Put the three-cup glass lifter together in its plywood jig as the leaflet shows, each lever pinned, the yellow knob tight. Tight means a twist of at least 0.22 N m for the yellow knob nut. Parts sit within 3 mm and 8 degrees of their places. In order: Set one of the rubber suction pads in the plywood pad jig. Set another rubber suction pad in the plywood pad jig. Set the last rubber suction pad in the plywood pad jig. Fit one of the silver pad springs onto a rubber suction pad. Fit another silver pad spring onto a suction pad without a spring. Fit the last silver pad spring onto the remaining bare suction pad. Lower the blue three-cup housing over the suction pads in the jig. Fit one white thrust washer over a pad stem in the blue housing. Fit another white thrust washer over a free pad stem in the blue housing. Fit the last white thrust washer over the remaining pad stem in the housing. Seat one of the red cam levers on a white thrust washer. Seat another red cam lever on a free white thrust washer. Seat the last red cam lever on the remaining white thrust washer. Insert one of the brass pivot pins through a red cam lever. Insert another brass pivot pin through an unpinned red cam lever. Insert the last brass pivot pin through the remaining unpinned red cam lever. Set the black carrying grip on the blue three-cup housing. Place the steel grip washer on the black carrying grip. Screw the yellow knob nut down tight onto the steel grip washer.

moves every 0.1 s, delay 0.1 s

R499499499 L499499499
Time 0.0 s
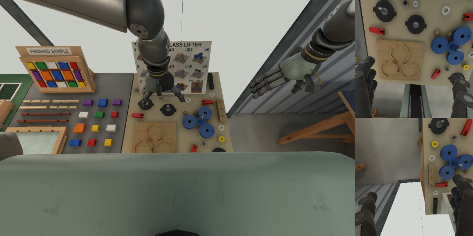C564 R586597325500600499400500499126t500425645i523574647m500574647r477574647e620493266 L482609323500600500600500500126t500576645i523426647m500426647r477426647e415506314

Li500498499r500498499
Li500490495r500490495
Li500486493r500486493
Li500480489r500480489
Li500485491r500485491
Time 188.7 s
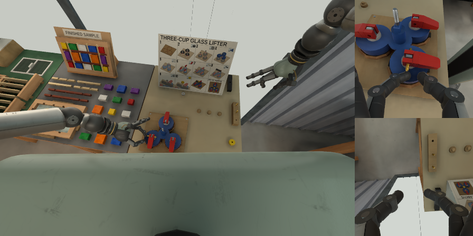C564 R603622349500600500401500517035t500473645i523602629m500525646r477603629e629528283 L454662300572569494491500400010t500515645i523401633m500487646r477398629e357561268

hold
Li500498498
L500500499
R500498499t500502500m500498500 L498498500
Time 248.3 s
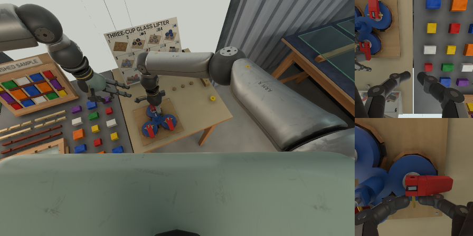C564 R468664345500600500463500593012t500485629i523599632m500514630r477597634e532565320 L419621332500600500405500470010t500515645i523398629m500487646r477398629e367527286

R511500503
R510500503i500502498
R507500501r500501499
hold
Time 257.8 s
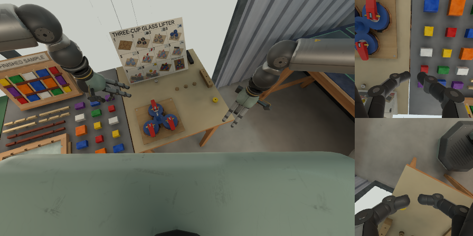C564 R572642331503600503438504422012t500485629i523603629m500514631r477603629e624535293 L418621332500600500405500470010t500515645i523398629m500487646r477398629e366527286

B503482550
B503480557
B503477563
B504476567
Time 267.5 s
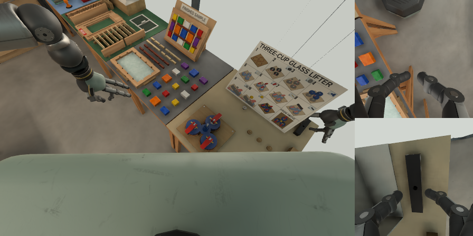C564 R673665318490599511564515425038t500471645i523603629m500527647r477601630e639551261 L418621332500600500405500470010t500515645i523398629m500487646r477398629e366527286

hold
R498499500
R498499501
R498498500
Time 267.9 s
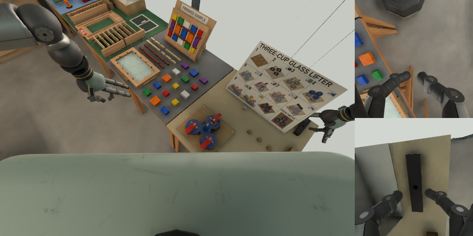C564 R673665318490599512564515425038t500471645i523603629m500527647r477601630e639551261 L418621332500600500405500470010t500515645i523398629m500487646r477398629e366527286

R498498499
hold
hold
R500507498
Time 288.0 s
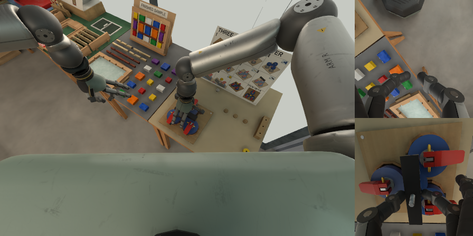C564 R508655332504600505444506417025t500477644i523577645m500520647r477586642e566542326 L419622332500600500405500470010t500515645i523398629m500487646r477398629e367527286

Rt500496500m500504500
Rt500498500i500509495m500503500r500507495
R501496499i500513493
R502485499500501500500i500514492m500501500r500512491
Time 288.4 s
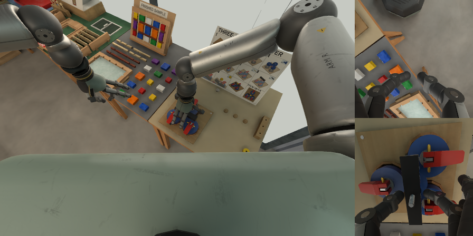C564 R508655332504600505444506417033t500474644i523583642m500524647r477588640e566542326 L419622332500600500405500470010t500515645i523398629m500487646r477398629e367527286

R506475499500504501500i500514491r500509493
R516475497500512501500t500499501i500510493e519485496
R527480498499521501500i500508494e525487494
R534484509499525501500r500504497
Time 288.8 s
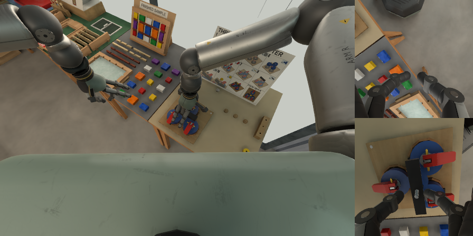C564 R511647332504600504437506422034t500474644i523598633m500525647r477595636e571537325 L419622332500600500405500470010t500515645i523398629m500487646r477398629e367527286

R536489522499523501500
R532495533499519501500i500501499
R527498539499515500500r500504496
R525499539500513500500r500504496
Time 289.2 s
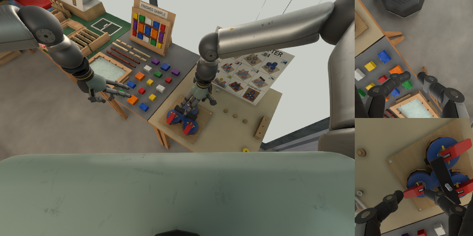C564 R526643343503600501414503450035t500473645i523602630m500525647r477598633e583534322 L418622332500600500405500470010t500515645i523398629m500487646r477398629e366528286

R522499534500511500500
R517500525500509501500i500502498r500502498
R511500515501506501500r500505496
R506499507
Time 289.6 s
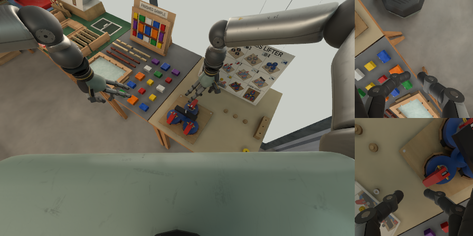C564 R534643356503600500407502464035t500473645i523601631m500525647r477597634e587536320 L418622332500600500405500470010t500515645i523398629m500487646r477398629e366528285

hold
hold
Rr500502498
Rt500497501m500504501
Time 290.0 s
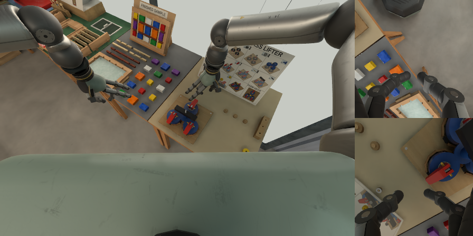C564 R535643358503600501407503465035t500473645i523601631m500525647r477601630e587536320 L418622332500600500405500470010t500515645i523398629m500487646r477398629e366528286

Rt500484504m500516504
Rt500470504m500533503r500502498
Rt500459500m500539500
Rt500464496m500533496r500503497
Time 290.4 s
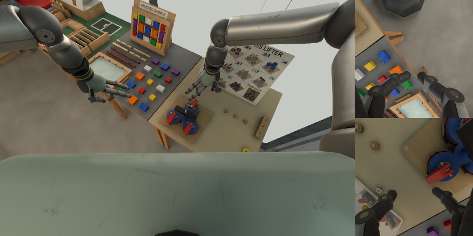C564 R535643358503600501407503465076t500454650i523601631m500548651r477601631e587536320 L418622332500600500405500470010t500515645i523398629m500487646r477398629e366528286

Rt500477495
Rt500488496
hold
Rt500498499i500502498m500501500r500502498
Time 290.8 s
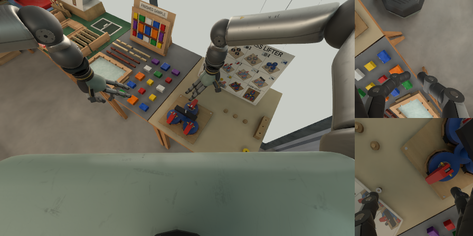C564 R535643358503600501407503465126t500427646i523601631m500572647r477601631e587536320 L418622332500600500405500470010t500515645i523398629m500487646r477398629e366528286

R501497499t500502500m500496500
R502493499t500506500m500493500
R509498506500505500500t500509500i500502498m500490500
R519511516500513500500t500511499m500490499e501507500
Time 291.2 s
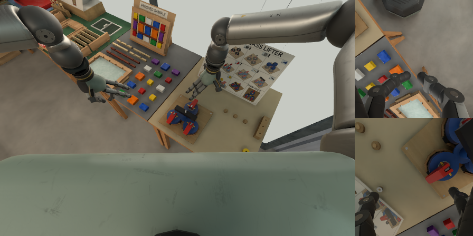C564 R536641358503600501406503465120t500430646i523600631m500567647r477600632e588535320 L418622332500600500405500470010t500515645i523398629m500487646r477398629e366528286

R529522525499519501500t500509499m500490499e501515501
R534526531500522502500t500508499m500490499
R536528532500523501500t500506500m500489500
R536530531500522501500t500506500m500489501
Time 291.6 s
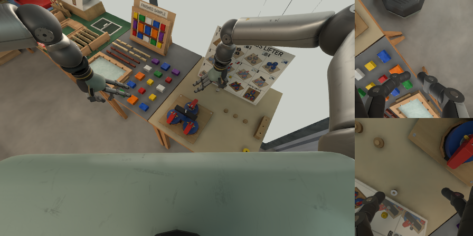C564 R548651370502600500400502494097t500440645i523600632m500555646r477600632e589540320 L418621332500600500405500470010t500515645i523398629m500487646r477398629e366527285

R532529528501520501500t500507500m500488497
R528528523501518501500t500508500m500488492
R518525515501512501500t500509500m500489488
R508522507501506500500t500509498m500490487
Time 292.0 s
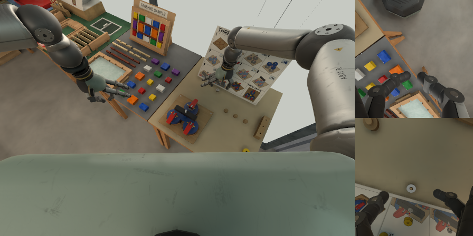C564 R560662381500600499402500520077t500446645i523600632m500541643r477600632e584552321 L418621332500600500405500470010t500515645i523398629m500487646r477398629e366527285

R503515502t500509495m500491491
Rt500509492m500491496
R500500498t500509489m500497499
Rt500510488m500496500
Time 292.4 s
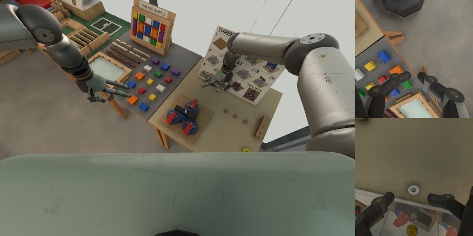C564 R563669383500600500403500525051t500459640i523600632m500527631r477600632e581557321 L418621332500600500405500470010t500515645i523398629m500487646r477398629e366527285

Rt500510491
R501499499t500508495
Rt500504500
Rt500498504i500502499m500494498r500502498
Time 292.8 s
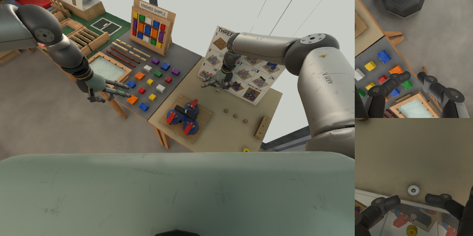C564 R562669383500600500403500525038t500470629i523600632m500525631r477600632e581557322 L418621332500600500405500470010t500515645i523398629m500487646r477398629e366527285

Rt500503500i500504497m500499500r500504496
Ri500502498m500501500
Rt500504498r500504496
Rr500503498
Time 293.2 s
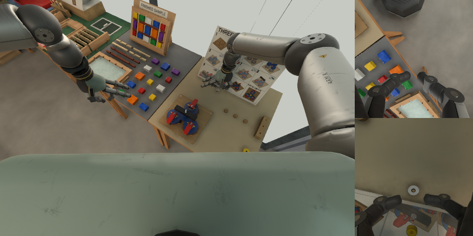C564 R562669383500600500403500525033t500472629i523602630m500523630r477600632e581557321 L418621332500600500405500470010t500515645i523398629m500487646r477398629e366527285

R501500498i500502498
R501506499i500503497r500503497
R500513500r500501499
R500515500
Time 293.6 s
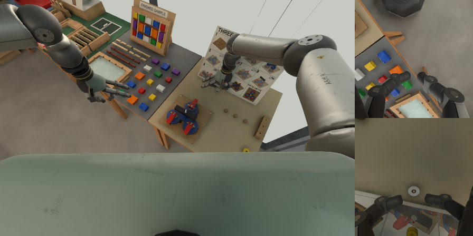C564 R563670383500600500403500525033t500473629i523600631m500524630r477602630e581558322 L418621332500600500405500470010t500515645i523398629m500487646r477398629e366527285

R500513500
R501508498
hold
hold
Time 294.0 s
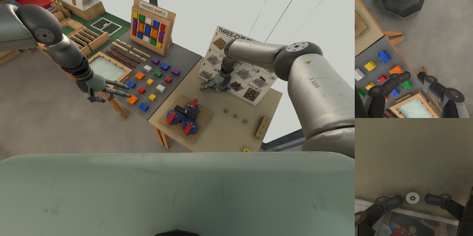C564 R563676383500600500403500525033t500474629i523600631m500524630r477602629e577563321 L418622332500600500405500470010t500515645i523398629m500487646r477398629e366527285

Rt500501500i500502498m500499500
Rt500505500m500495500
Rt500508500m500492500
Rt500511500m500490500
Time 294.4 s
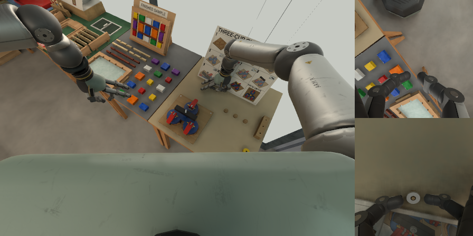C564 R563676384500600500403500525031t500475629i523600632m500523630r477602629e577563322 L418621332500600500405500470010t500515645i523398629m500487646r477398629e366527285

Rt500510500m500493500
Rm500495500
Rt500496499m500499499
Rt500497498i500502498m500495498r500498502
